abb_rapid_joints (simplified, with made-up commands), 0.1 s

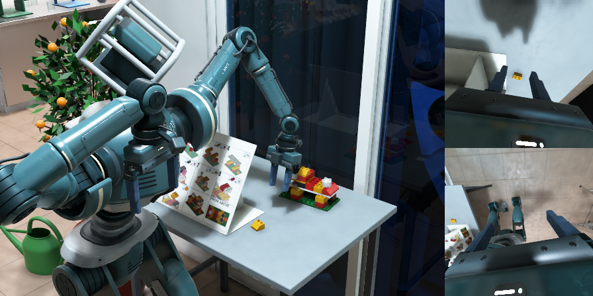R joints 130 54 -84 123 -48 107 -104, 279 -198 436, 0 0 -100, 1 -100 0, 110. L joints 3 124 -61 113 136 -37 45, 191 506 113, -5 -21 -98, 96 -27 1, 47. Torso joints 378. Base. Camera 963 -962 988, -51 76 -41, 83 55 -3
T_ROB_R: MoveAbsJ [130.0,54.4,-83.9,123.0,-47.9,107.3,-103.8], v10, fine, tool0;
T_ROB_R: g_MoveTo 110.0;
T_ROB_L: MoveAbsJ [2.8,123.8,-61.2,113.4,136.3,-37.3,44.8], v10, fine, tool0;
T_ROB_L: g_MoveTo 47.3;
Set_torso [378.4];
Set_base [0.0,0.0,0.0];

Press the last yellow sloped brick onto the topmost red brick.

T_ROB_L: MoveAbsJ [-2.0,120.1,-57.7,118.2,131.3,-34.2,48.8], v400, fine, tool0;
Set_base [-0.2,-0.1,0.0];
